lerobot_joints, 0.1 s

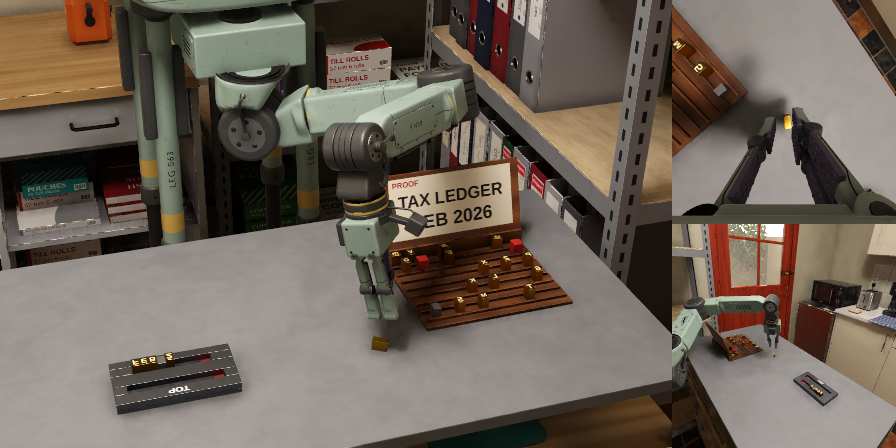R joints -59 104 76 108 86 97 -98, 727 52 78, 20 13 -97, 73 -68 6, 20. Torso joints 598. Base. Camera 1943 -467 998, -81 29 -51, 34 94 0
{"j1.pos": -59.1, "j2.pos": 104.5, "j3.pos": 76.1, "j4.pos": 108.2, "j5.pos": 85.9, "j6.pos": 96.7, "j7.pos": -98.0, "grip.pos": 17, "t1.pos": 598.1, "forward.pos": 0.0, "left.pos": 0.0, "turn_left.pos": 0.0}

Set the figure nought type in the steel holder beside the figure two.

{"j1.pos": -56.0, "j2.pos": 101.7, "j3.pos": 76.0, "j4.pos": 96.3, "j5.pos": 76.6, "j6.pos": 100.5, "j7.pos": -94.5, "grip.pos": 17, "t1.pos": 598.1, "forward.pos": 0.0, "left.pos": 0.0, "turn_left.pos": 0.0}
